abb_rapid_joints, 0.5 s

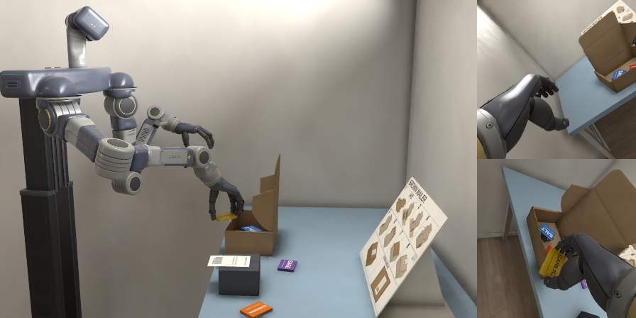R joints 29 73 -97 84 69 -45 8, 529 -12 978, -1 -1 -100, 63 78 -1, 65, tips 16 8 124, 21 88 125, 4 87 125, -12 87 122, -28 84 109. L joints 49 5 19 135 56 -98 -37, 347 363 1119, 45 0 -89, -89 0 -45, 66, tips 15 -7 125, 21 -88 126, 4 -87 125, -12 -88 122, -27 -90 109. Torso joints 690. Base. Camera 918 -1586 1486, -21 96 -20, 98 21 -1
T_ROB_R: MoveAbsJ [29.4,73.2,-97.3,84.0,68.8,-44.9,8.4], vmax, fine, tool0;
T_ROB_R: g_MoveTo 64.6;
T_ROB_R: Set_thumb [16.3,7.8,124.4];
T_ROB_R: Set_index [21.0,87.5,125.4];
T_ROB_R: Set_middle [3.6,87.4,125.2];
T_ROB_R: Set_ring [-12.4,86.8,121.7];
T_ROB_R: Set_little [-27.6,83.7,109.3];
T_ROB_L: MoveAbsJ [49.2,4.7,18.7,135.5,55.9,-97.7,-37.5], vmax, fine, tool0;
T_ROB_L: g_MoveTo 65.9;
T_ROB_L: Set_thumb [15.2,-6.7,124.6];
T_ROB_L: Set_index [21.0,-87.8,125.9];
T_ROB_L: Set_middle [4.1,-87.4,125.3];
T_ROB_L: Set_ring [-12.4,-88.0,121.6];
T_ROB_L: Set_little [-27.4,-89.9,109.0];
Set_torso [690.4];
Set_base [0.0,0.0,0.0];

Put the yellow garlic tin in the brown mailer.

T_ROB_R: MoveAbsJ [19.7,72.8,-93.8,74.0,72.5,-44.9,3.2], vmax, fine, tool0;
T_ROB_R: g_MoveTo 50.1;
T_ROB_R: Set_thumb [17.2,30.9,122.3];
T_ROB_R: Set_index [20.7,73.4,125.0];
T_ROB_R: Set_middle [3.8,80.9,124.8];
T_ROB_R: Set_ring [-12.2,84.6,121.7];
T_ROB_R: Set_little [-27.8,84.0,109.4];
T_ROB_L: MoveAbsJ [49.3,4.6,18.8,135.5,56.0,-97.8,-37.5], vmax, fine, tool0;
T_ROB_L: g_MoveTo 65.8;
T_ROB_L: Set_thumb [15.4,-6.3,124.6];
T_ROB_L: Set_index [21.0,-87.6,125.9];
T_ROB_L: Set_middle [4.1,-87.6,125.3];
T_ROB_L: Set_ring [-12.5,-88.5,121.6];
T_ROB_L: Set_little [-28.1,-89.6,109.0];
